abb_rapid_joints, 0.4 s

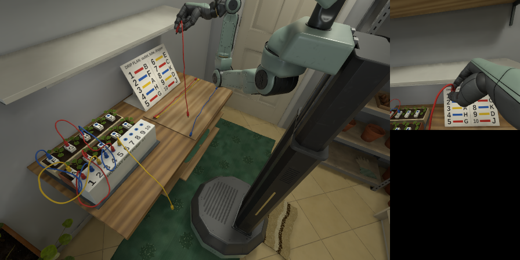R joints 43 54 124 63 -113 46, 574 -158 1303, 38 62 -69, 93 -29 24, 1, tips 19 42 148, 22 69 150, 8 54 76, -13 52 67. Torso joints 569. Base. Camera 79 674 1613, 27 -64 -72, -88 -47 9
MoveAbsJ [43.5,54.4,123.6,63.1,-113.0,46.3], vmax, fine, tool0;
g_MoveTo 0.9;
Set_thumb [19.3,41.6,148.3];
Set_index [21.5,68.9,150.2];
Set_middle [8.3,54.2,75.8];
Set_ring [-13.4,52.0,67.1];
Set_torso [569.5];
Set_base [0.0,0.0,0.0];

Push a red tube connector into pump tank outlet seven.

MoveAbsJ [43.7,54.6,123.9,63.6,-113.1,46.8], vmax, fine, tool0;
g_MoveTo 0.0;
Set_thumb [21.2,55.2,144.2];
Set_index [23.6,55.2,145.0];
Set_middle [8.2,53.9,76.4];
Set_ring [-13.4,52.0,67.0];
Set_base [-3.6,0.0,0.0];
